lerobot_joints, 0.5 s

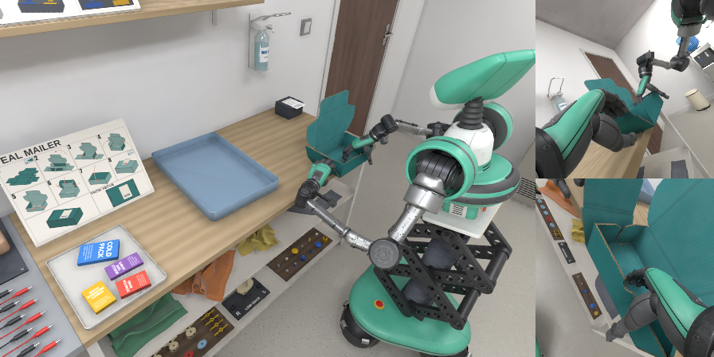R joints 55 38 -56 126 38 -86 38, 446 -41 802, -6 -6 -100, 86 50 -8, 96, tips 15 -12 123, 21 106 124, 7 103 126, -13 107 121, -28 103 103. L joints 7 37 9 102 127 -76 -81, 442 200 846, 19 -80 -57, -14 56 -82, 41, tips 15 -18 125, 21 -75 125, 4 -74 125, -13 -77 122, -27 -78 109. Torso joints 167. Base. Camera -104 1180 1643, 53 -59 -61, -72 -70 5
{"right_j1.pos": 54.9, "right_j2.pos": 37.9, "right_j3.pos": -55.5, "right_j4.pos": 125.8, "right_j5.pos": 38.2, "right_j6.pos": -85.6, "right_j7.pos": 37.5, "right_grip.pos": 100, "right_thumb_x.pos": 15.1, "right_thumb_y.pos": -12.0, "right_thumb_z.pos": 123.1, "right_index_x.pos": 21.5, "right_index_y.pos": 105.5, "right_index_z.pos": 123.9, "right_middle_x.pos": 6.7, "right_middle_y.pos": 103.1, "right_middle_z.pos": 125.6, "right_ring_x.pos": -12.6, "right_ring_y.pos": 106.9, "right_ring_z.pos": 121.4, "right_little_x.pos": -27.7, "right_little_y.pos": 103.4, "right_little_z.pos": 102.8, "left_j1.pos": 7.1, "left_j2.pos": 36.8, "left_j3.pos": 8.9, "left_j4.pos": 102.0, "left_j5.pos": 127.5, "left_j6.pos": -76.1, "left_j7.pos": -81.0, "left_grip.pos": 43, "left_thumb_x.pos": 15.2, "left_thumb_y.pos": -18.5, "left_thumb_z.pos": 124.5, "left_index_x.pos": 20.9, "left_index_y.pos": -75.4, "left_index_z.pos": 125.2, "left_middle_x.pos": 4.2, "left_middle_y.pos": -74.2, "left_middle_z.pos": 124.6, "left_ring_x.pos": -12.8, "left_ring_y.pos": -76.5, "left_ring_z.pos": 122.1, "left_little_x.pos": -27.2, "left_little_y.pos": -78.0, "left_little_z.pos": 109.0, "t1.pos": 167.1, "forward.pos": 0.0, "left.pos": 0.0, "turn_left.pos": 0.0}

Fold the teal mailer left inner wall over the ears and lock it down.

{"right_j1.pos": 55.1, "right_j2.pos": 37.0, "right_j3.pos": -56.1, "right_j4.pos": 123.5, "right_j5.pos": 40.3, "right_j6.pos": -86.6, "right_j7.pos": 36.5, "right_grip.pos": 100, "right_thumb_x.pos": 15.0, "right_thumb_y.pos": -12.2, "right_thumb_z.pos": 123.6, "right_index_x.pos": 21.4, "right_index_y.pos": 105.7, "right_index_z.pos": 123.9, "right_middle_x.pos": 4.0, "right_middle_y.pos": 108.7, "right_middle_z.pos": 126.8, "right_ring_x.pos": -12.5, "right_ring_y.pos": 107.3, "right_ring_z.pos": 121.6, "right_little_x.pos": -28.0, "right_little_y.pos": 104.6, "right_little_z.pos": 101.8, "left_j1.pos": 30.4, "left_j2.pos": 31.9, "left_j3.pos": -9.1, "left_j4.pos": 90.2, "left_j5.pos": 122.8, "left_j6.pos": -80.5, "left_j7.pos": -76.9, "left_grip.pos": 44, "left_thumb_x.pos": 15.4, "left_thumb_y.pos": -18.2, "left_thumb_z.pos": 124.8, "left_index_x.pos": 20.9, "left_index_y.pos": -75.1, "left_index_z.pos": 125.3, "left_middle_x.pos": 3.7, "left_middle_y.pos": -76.0, "left_middle_z.pos": 125.6, "left_ring_x.pos": -12.8, "left_ring_y.pos": -75.5, "left_ring_z.pos": 122.0, "left_little_x.pos": -27.1, "left_little_y.pos": -77.8, "left_little_z.pos": 109.0, "t1.pos": 166.3, "forward.pos": 0.1, "left.pos": 0.0, "turn_left.pos": 0.0}
